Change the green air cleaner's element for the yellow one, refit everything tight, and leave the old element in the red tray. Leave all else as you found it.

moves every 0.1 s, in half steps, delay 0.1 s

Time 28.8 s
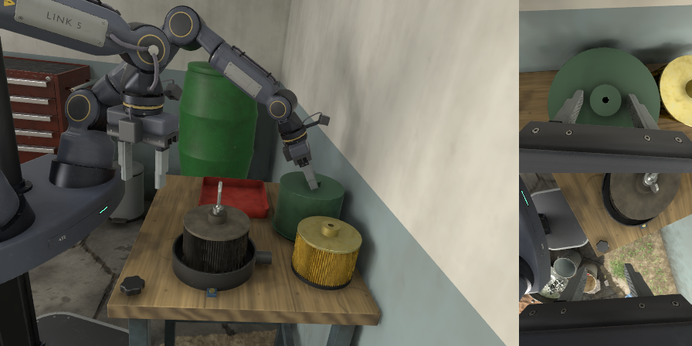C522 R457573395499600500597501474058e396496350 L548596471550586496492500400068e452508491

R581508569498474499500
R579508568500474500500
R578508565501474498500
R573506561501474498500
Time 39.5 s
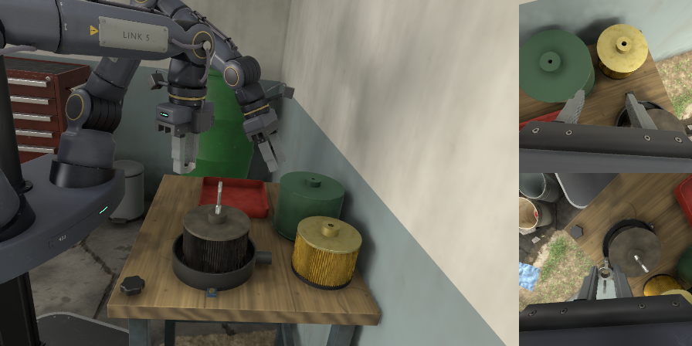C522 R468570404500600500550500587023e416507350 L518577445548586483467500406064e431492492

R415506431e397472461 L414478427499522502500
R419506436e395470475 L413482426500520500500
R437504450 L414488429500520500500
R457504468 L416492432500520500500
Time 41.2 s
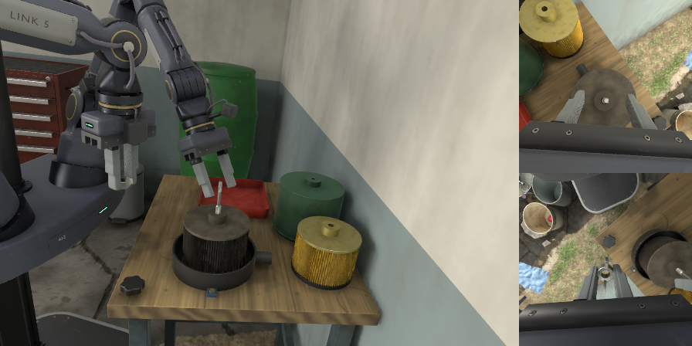C522 R448572387500600500550500587023e386498341 L489588419541587472444500417064e424489485

L496568500
L497544501
L499522502
hold
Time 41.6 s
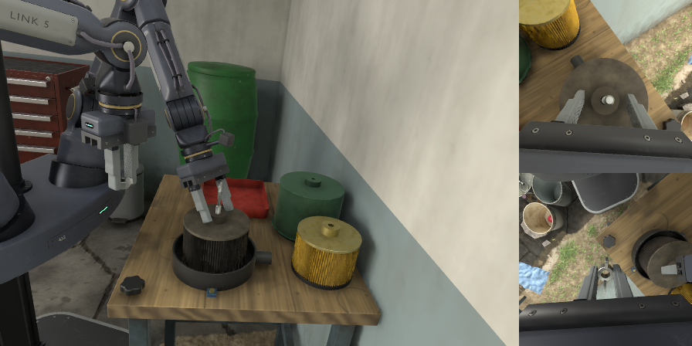C522 R448572387500600500550500587023e386498341 L488601419541587472444500417064e429492475

hold
L497498501500500500460
L497498501500500500460
L497498501500500500460
hold
L499498502501500498460
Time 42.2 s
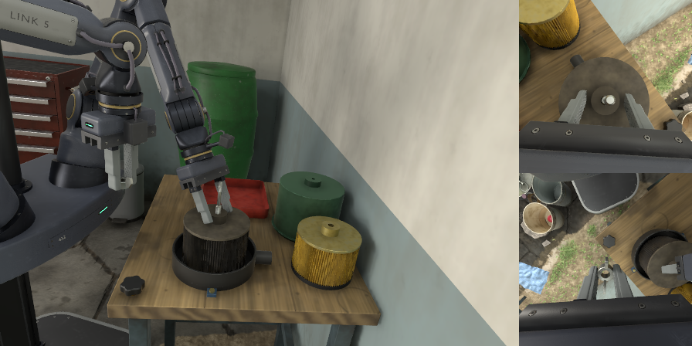C522 R448572387500600500550500587023e386498341 L488601419541587472444500417051e429492474

L499498502501500498490
L499498502500500500490
L499498502500500500490
hold
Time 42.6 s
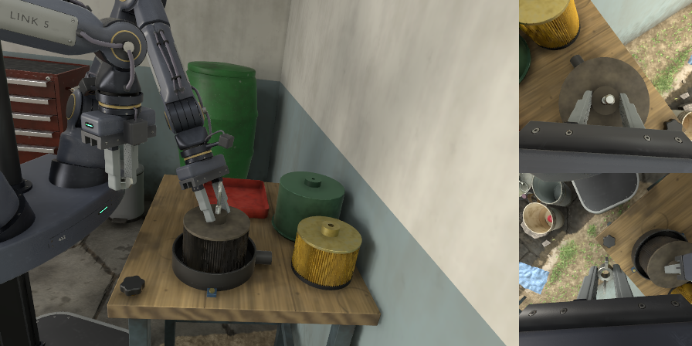C522 R448572387500600500550500587023e386498341 L488601419541587472444500417041e429492474

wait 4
L497484501
L497464501
L500430500
L499402502
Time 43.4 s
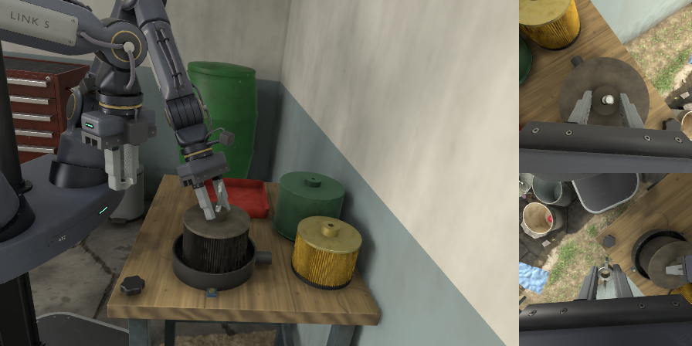C522 R448572387500600500550500587023e386498341 L488599419541587472444500417041e428491476

L497388501
L497386501
L500388500
L500386500
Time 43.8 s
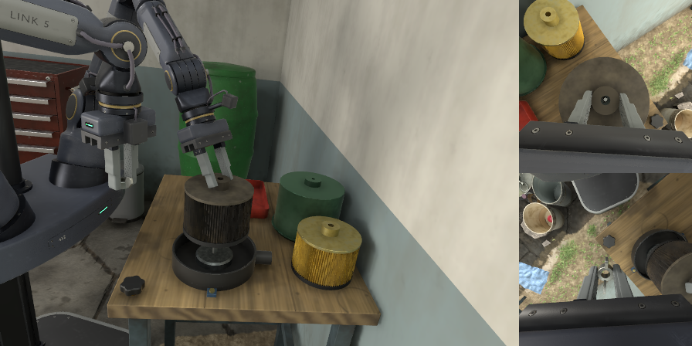C522 R448572387500600500550500587023e386498341 L488578419541587473444500417041e421488489

L497390501
L498394505
L499408522
L501426542498496499500
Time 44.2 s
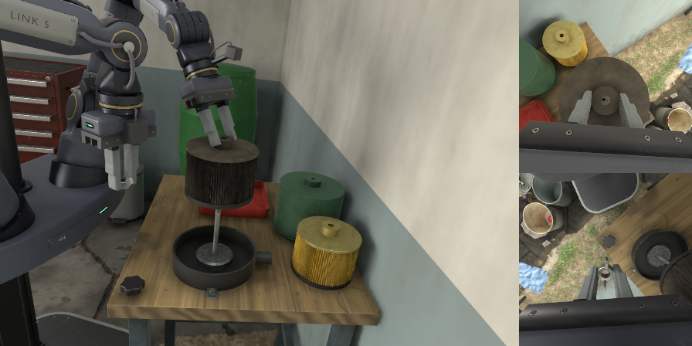C522 R448572387500600500550500587023e386498341 L488556420541587472444500417041e415487495

L505452568498494499500
L506476586499492497500
L504502598501492498500
L505520603500490500500
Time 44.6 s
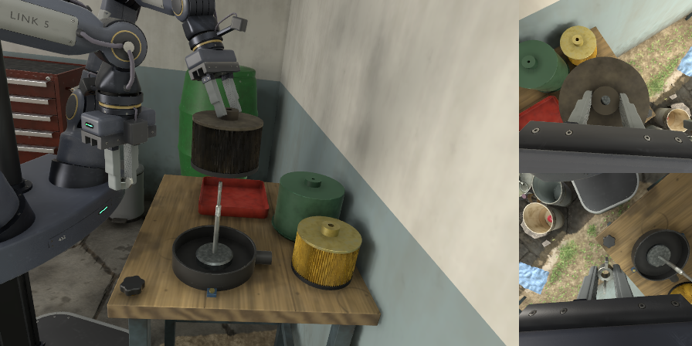C522 R448572387500600500550500587023e386498341 L489545432542587473447500415041e409487503

L505538601500490500500
L503552596500492500500
L503560591500492500500
L502562589500492500500
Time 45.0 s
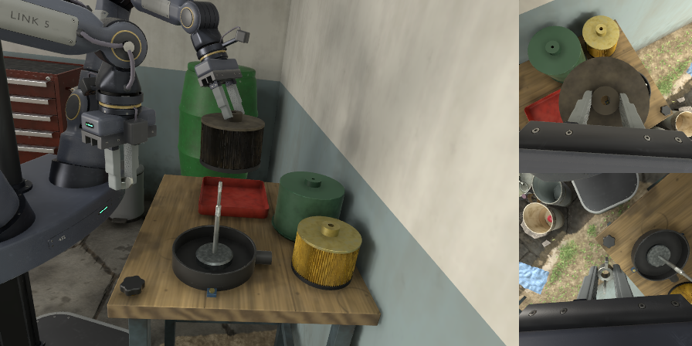C522 R448572387500600500550500587023e386498341 L491553453544586476452500412041e401488511

L502562589502492501500
L502560589502492501500
L504562589500492500500
L504564589500492500500
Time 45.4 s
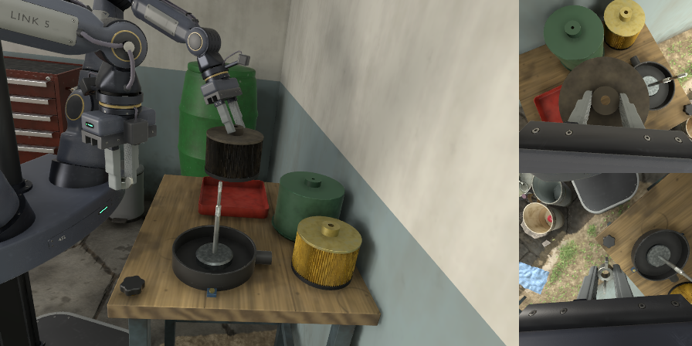C522 R448572387500600500550500587023e387498341 L492567471545587478457500410041e398488513

L502564589500492500500
R498498499 L502564589502492501500
L503560582502492501500
L502554569500494500500
